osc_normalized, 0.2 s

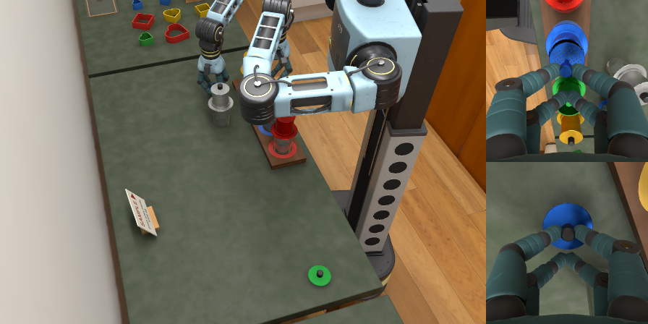R 463 -192 51, 0 0 -100, -95 32 0, 10, tips 18 -12 130, 19 14 130, -19 4 130, -19 -6 130. L 282 -45 205, 0 0 -100, 98 20 0, 8, tips 19 11 130, 19 -13 130, -19 -4 131, -19 6 131. Base. Camera 424 1113 1128, -3 -67 -74, -100 5 0

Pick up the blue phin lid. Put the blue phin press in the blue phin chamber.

[0.000, 0.000, 0.000, 0.000, 0.000, 0.000, 1.00, 0.000, 0.000, 0.000, 0.000, 0.000, 0.000, 0.000, 0.000, 0.000, 0.000, 0.000, 0.000, -0.006, -0.003, -0.068, 0.000, 0.000, 0.000, 1.00, 0.000, 0.000, 0.000, 0.000, 0.000, 0.000, 0.000, 0.000, 0.000, 0.000, 0.000, 0.000, 0.000, 0.000, 0.000]
